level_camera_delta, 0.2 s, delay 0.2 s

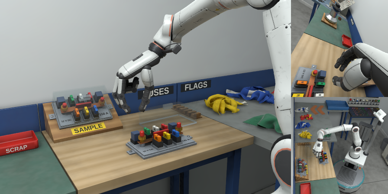R -42 284 938, -2 100 1, -99 -2 -14, 28, tips 21 42 176, 34 91 178, 9 91 178, -14 57 94, -30 56 85. Base. Camera 415, 0 26 97, 100 2 0

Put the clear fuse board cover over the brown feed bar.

R557494584498562500500t500499500i500501500m500500500r500500500l500500500 B500500500
